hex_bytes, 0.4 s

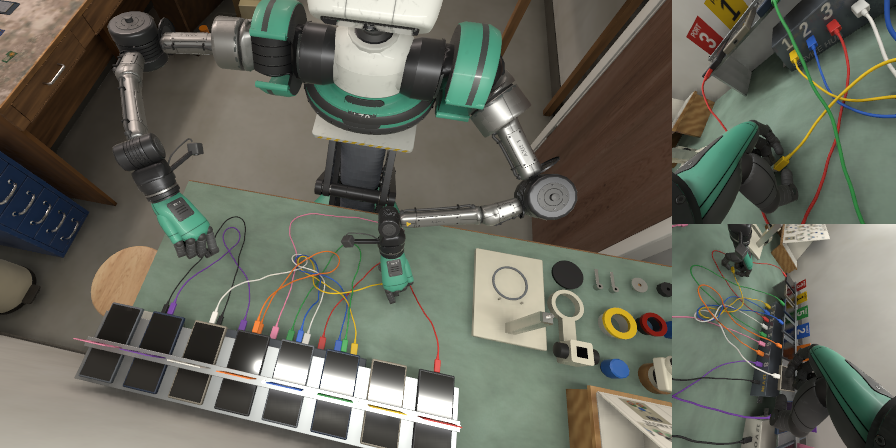R -298 674 253, -22 92 -31, 80 -1 -60, 15, tips 17 26 106, 18 68 108, 6 43 74, -10 40 66, -22 39 60. L 136 910 237, 7 100 5, -17 -4 98, 12, tips 18 -28 106, 17 -66 107, 6 -43 73, -10 -40 65, -22 -39 59. Base. Camera 909, 0 91 42, 100 0 0

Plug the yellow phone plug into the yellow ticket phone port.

800800800800800800D8C800800800800800800800800800800800800800800800800800800800800800EAA8017CD800800826803800800800800800800800800800800800800
